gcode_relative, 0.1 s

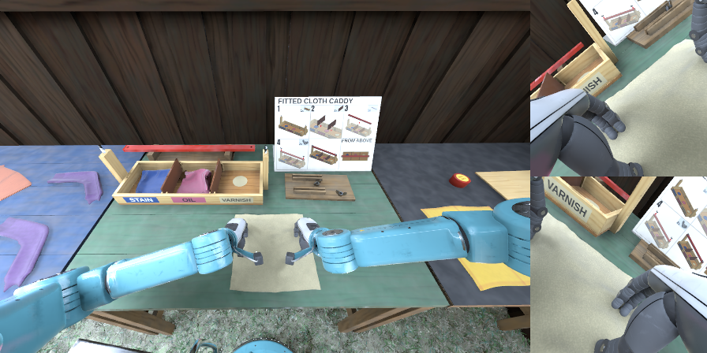R 422 -57 816, -1 10 -99, 99 14 0, 45, tips 15 17 124, 21 77 125, 4 77 125. L 398 115 816, 1 -10 -99, -99 -14 0, 45, tips 15 -17 124, 21 -77 125, 4 -77 125. Base. Head 8 45. Camera 145 11 1374, 70 10 -71, 14 -99 0

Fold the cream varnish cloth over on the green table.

T1 G91 G1 X-0.2 Y0.4 Z-0.3
T2 G91 G1 X0.0 Y0.0 Z0.0 A0.0 B0.0 C0.0 S45.6
